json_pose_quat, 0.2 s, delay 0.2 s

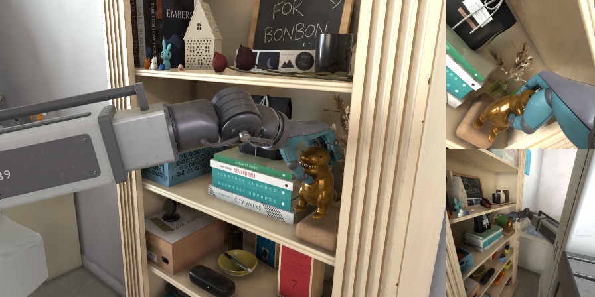R 487 560 1131, 35 40 -85, 13 87 47, 39, tips 15 17 121, 22 70 123, 4 73 123, -12 67 120, -28 68 108. Camera 695 -79 1352, -53 80 -27, 83 55 0
{"arm": {"position": [0.487, 0.560, 1.131], "rotation": [0.157, 0.108, 0.955, 0.227], "gripper": 0.039, "thumb": [0.015, 0.017, 0.121], "index": [0.022, 0.070, 0.123], "middle": [0.004, 0.073, 0.123], "ring": [-0.012, 0.067, 0.120], "little": [-0.028, 0.068, 0.108]}}

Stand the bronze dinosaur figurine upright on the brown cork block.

{"arm": {"position": [0.495, 0.580, 1.123], "rotation": [0.152, 0.085, 0.956, 0.238], "gripper": 0.024, "thumb": [0.015, 0.030, 0.119], "index": [0.021, 0.063, 0.122], "middle": [0.005, 0.064, 0.121], "ring": [-0.012, 0.065, 0.119]}}
